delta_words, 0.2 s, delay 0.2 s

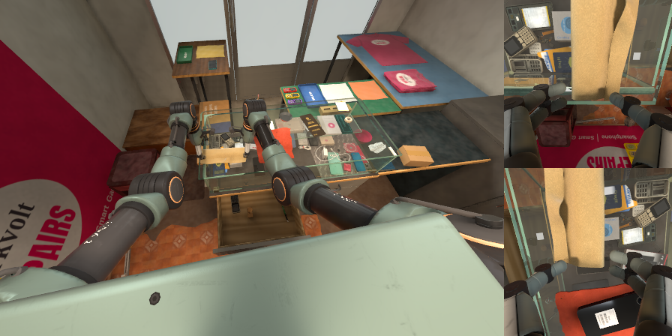R -37 639 502, -20 98 1, -8 -3 100, 59, tips 0 -38 137, 12 38 139, -12 38 139. L -226 639 488, 8 100 2, 8 1 -100, 60, tips 0 39 137, 12 -38 139, -12 -38 139. Base. Camera 997, 0 85 52, 100 0 0

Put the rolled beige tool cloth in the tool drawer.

R left 4 down 25 tipleft 1 open 1t500499500i500500500m500500500 L right 4 down 25 away 1 tipaway 0 open 1t500500501i500500500m500500500 B500500500
